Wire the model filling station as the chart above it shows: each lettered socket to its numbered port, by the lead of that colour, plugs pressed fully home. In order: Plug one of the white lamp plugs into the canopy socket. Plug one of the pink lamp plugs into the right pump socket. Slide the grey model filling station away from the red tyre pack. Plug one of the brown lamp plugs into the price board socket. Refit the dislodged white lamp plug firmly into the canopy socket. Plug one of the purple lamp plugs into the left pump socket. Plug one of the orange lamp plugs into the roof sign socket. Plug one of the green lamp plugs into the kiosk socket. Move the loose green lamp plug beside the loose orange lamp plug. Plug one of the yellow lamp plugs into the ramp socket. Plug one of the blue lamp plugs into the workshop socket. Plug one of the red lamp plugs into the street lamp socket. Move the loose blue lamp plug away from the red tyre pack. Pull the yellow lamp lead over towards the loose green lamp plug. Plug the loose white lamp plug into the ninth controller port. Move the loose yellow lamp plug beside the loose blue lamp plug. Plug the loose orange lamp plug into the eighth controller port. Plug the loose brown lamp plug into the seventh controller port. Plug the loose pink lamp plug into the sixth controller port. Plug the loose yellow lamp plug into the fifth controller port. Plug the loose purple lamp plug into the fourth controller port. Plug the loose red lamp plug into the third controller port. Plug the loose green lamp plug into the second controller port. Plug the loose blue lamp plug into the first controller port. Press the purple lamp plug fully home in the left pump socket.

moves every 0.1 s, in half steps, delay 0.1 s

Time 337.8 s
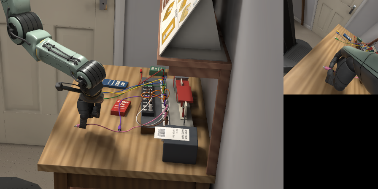C526 R459704604496599490513510599000t523542629i526564631m508553577r486551568e402633639

R504456496495550472500
R512444508496546474500
R524430522494540476500
R537426535492538476500
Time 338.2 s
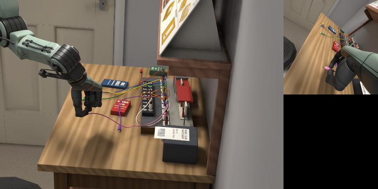C526 R463691606512598484548508587000t523542629i526564631m508554576r486551568e389638649

R553436559488542476500
R561450577486544476500
R555470577486538478500
R549484571484534480500
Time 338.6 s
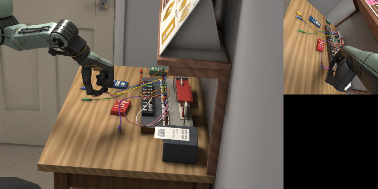C526 R475679620520593469573507568000t523542629i526564631m508554576r486551568e378641663

R547490565484530482500
R547494561486526482500
R547500561486524484500
R549504561484522486500
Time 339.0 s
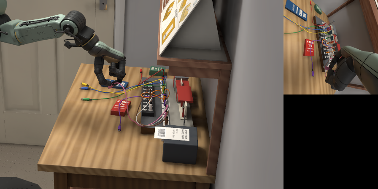C526 R484678631521587456586505551000t523542629i526564631m508554576r486551568e371642668

R551506563484518488500
R555508563484516488500
R557510563482514486500
R559512565480510486500
